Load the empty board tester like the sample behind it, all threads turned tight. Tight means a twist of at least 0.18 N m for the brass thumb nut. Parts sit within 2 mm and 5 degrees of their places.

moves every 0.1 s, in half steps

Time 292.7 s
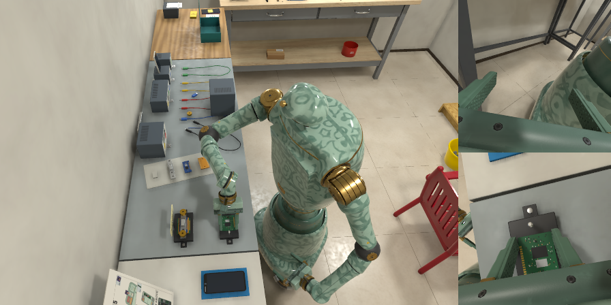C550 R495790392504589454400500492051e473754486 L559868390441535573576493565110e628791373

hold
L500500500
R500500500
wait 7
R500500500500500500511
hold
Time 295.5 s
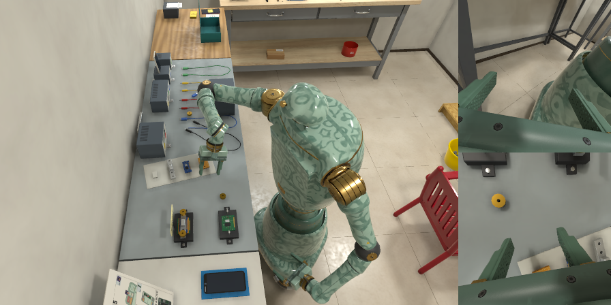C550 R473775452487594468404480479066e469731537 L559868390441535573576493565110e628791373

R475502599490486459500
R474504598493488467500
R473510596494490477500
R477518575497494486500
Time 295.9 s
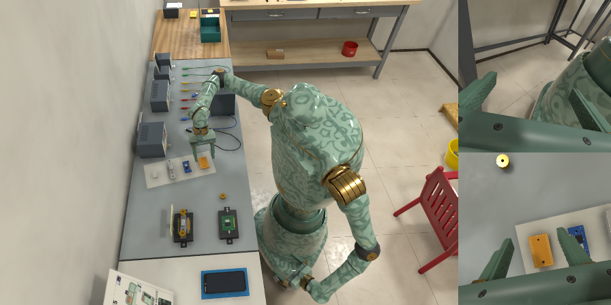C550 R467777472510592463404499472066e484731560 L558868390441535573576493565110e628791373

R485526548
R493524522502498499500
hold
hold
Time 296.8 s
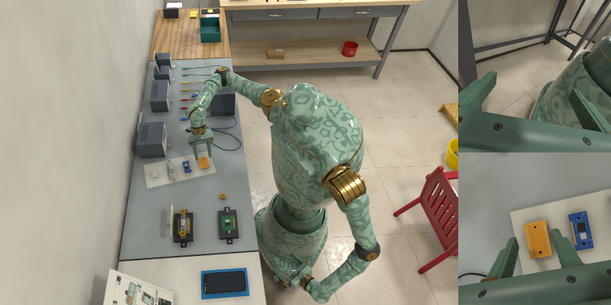C550 R466783477512592464404501471051e487732564 L558868390441535573576493565110e628791373

R498538501
R501534502
R501526502
R500520500
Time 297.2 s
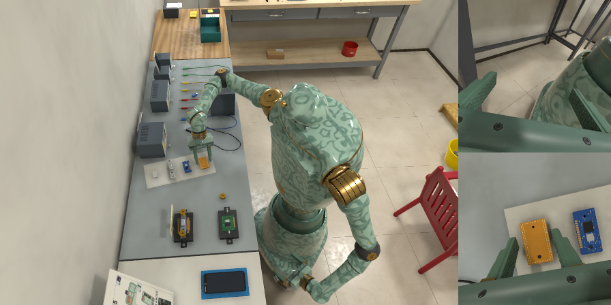C550 R465790477511593464404500471051e487733563 L558868390441535573576493565110e628791373

R499514498
R500508500
hold
hold
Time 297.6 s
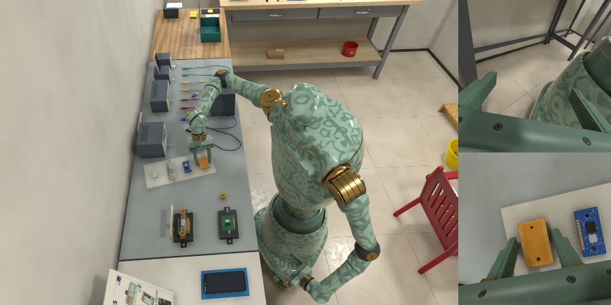C550 R465792477511593464404500471051e487734563 L558868390441535573576493565110e628791373

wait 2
R502498499500502500460
R502500499500502500460
R500500500500500500460
R500500500500498500490
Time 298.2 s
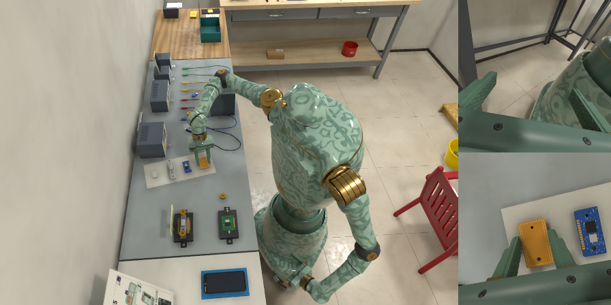C550 R465792477511593464404500472041e487734563 L558868390441535573576493565110e628791373

R500496500500500500490
R500482500500500500490
R501462497
R509440482501502502500
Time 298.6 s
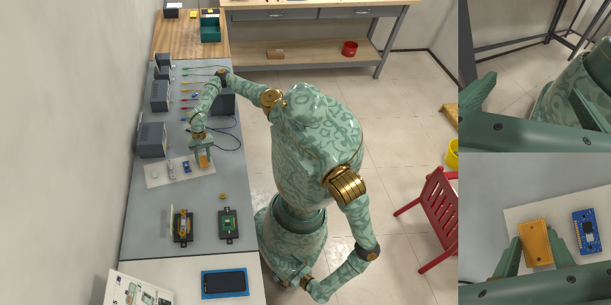C550 R465788476511593464404500471041e487733563 L558868390441535573576493565110e628791373

R514428461502504506500
R520442436503506516500
R525464418506510525500
R526480409507514533500e436498406
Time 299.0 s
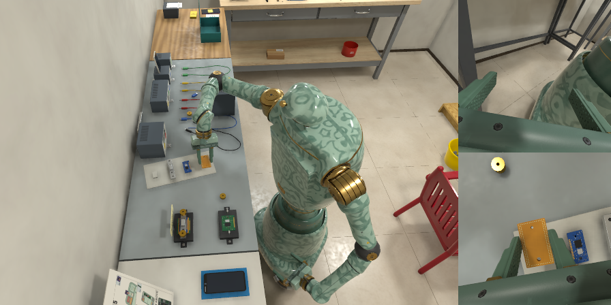C550 R469776464499594466403490476041e479733554 L558868390441535573576493565110e628791373

R527490404507514538500e433492385
R530494403503514533500
R532496402501512521500
R534496402499510509500
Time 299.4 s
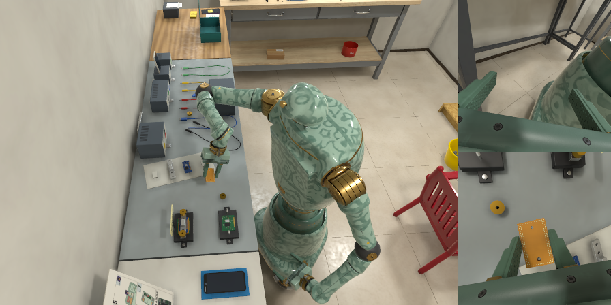C550 R475775446476593471406471484041e467731528 L558868390441535573576493565110e628791373

R537498403496508499500
R540500402493506485500
R544500400490504472500
R546500400488500464500
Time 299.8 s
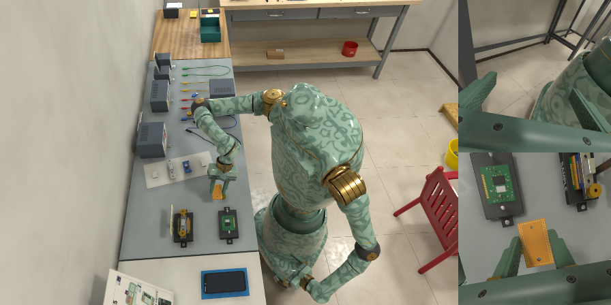C550 R484775422482593469403478491041e464734505 L558868390441535573576493565110e628791373

R546504400487500462500
R545510402490500470500
R539516411493500479500
R526524438494502489500e521534451
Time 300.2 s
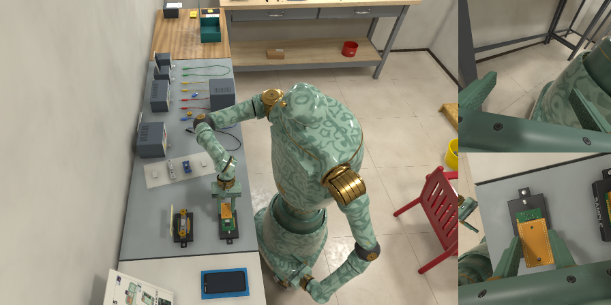C550 R493777401502593463400499492041e468741488 L558868390441535573576493565110e628791373

R511530471e514532480
R501520491
hold
hold
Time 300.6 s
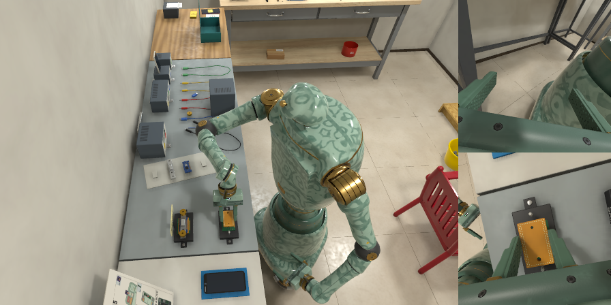C550 R495781397503592462400500492041e470745485 L558868390441535573576493565110e628791374

hold
hold
R501500502
hold
R501500502
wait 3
R501508502
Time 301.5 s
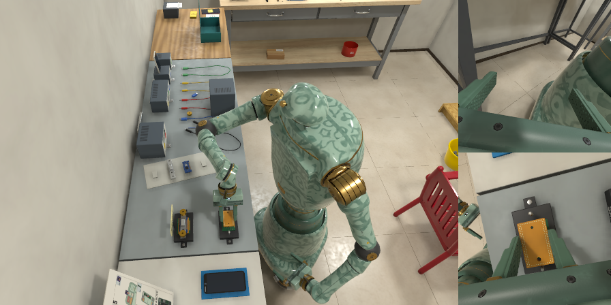C550 R495781398503592462400500492041e470745486 L558868390441535573576493565110e628791374

R501520502
R500524500502500499500
R500522500
R502520499
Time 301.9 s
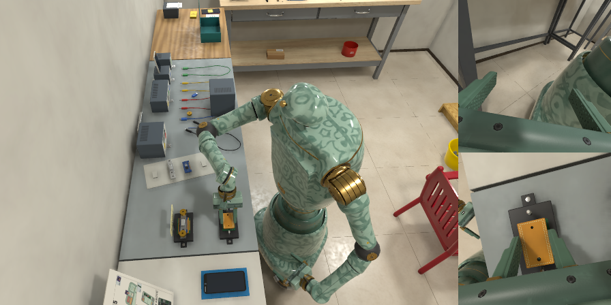C550 R495786398503593463400501492041e470748486 L558868390441535573576493565110e628791374

R501518502
R501516502
R500514500
R500510500
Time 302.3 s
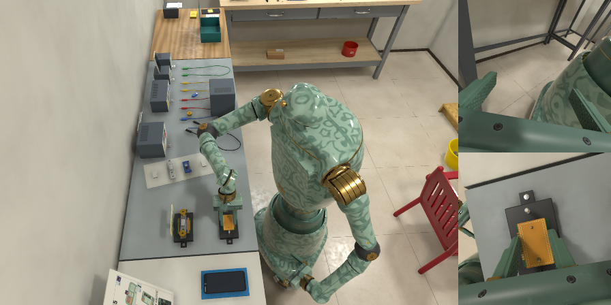C550 R495790398503593463400501492041e471750487 L558868390441535573576493565110e628791374

hold
hold
R500500500
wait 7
R500500500500500500511
hold
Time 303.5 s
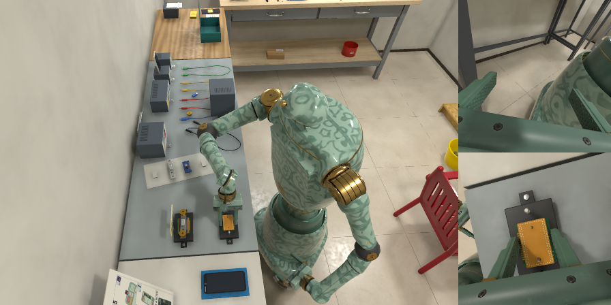C550 R495790398503593463400500492052e471750487 L558868390441535573576493565110e628791374

hold
hold
R500496500
R501480502
R498460507
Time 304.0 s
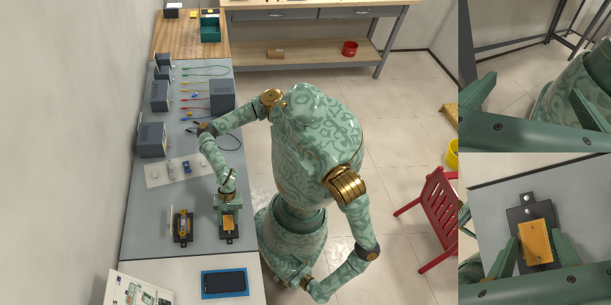C550 R494787398503593463400500492052e471749486 L558868390441535573576493565110e628791374

R487442523501500502500
R471436546502498506504
R452450569504498518500
R440470584508500529500
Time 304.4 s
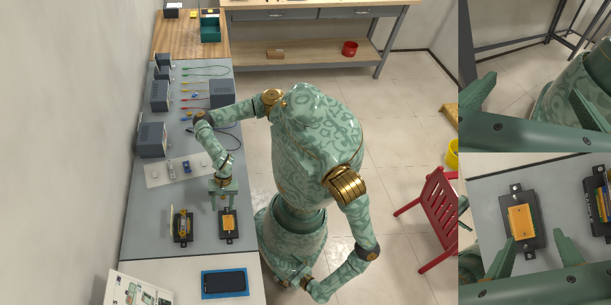C550 R487776409495593464401492492056e467740494 L558868390441535573576493565110e628791374

R432486591511500539500
R430494593512500542500
R434498592511498532500
R436500591508494518500e503488594
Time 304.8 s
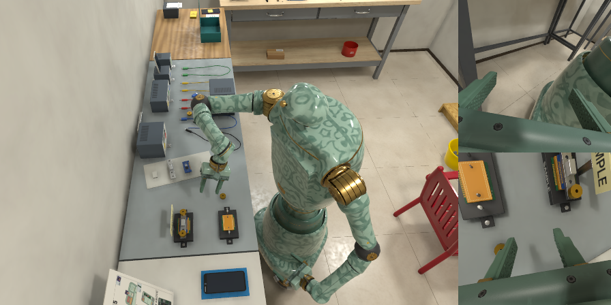C550 R474775426473592470405469490056e464730510 L558868390441535573576493565110e628791374

R438500591506492506500
R442500590503490497500
R447502588498488482500
R451502586493486467500
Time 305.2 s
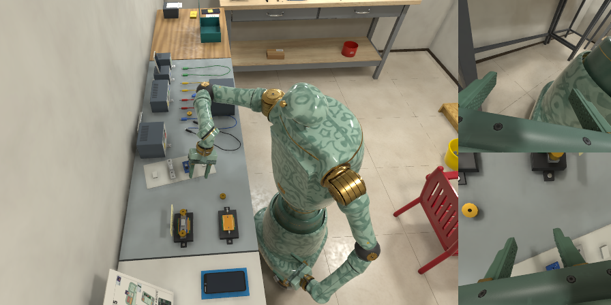C550 R460775447482593469405475481056e468731534 L559868390441535573576493565110e628791373

R453502586490484459500
R453502586488484460500
R452506584492488469500
R454512577494492481500
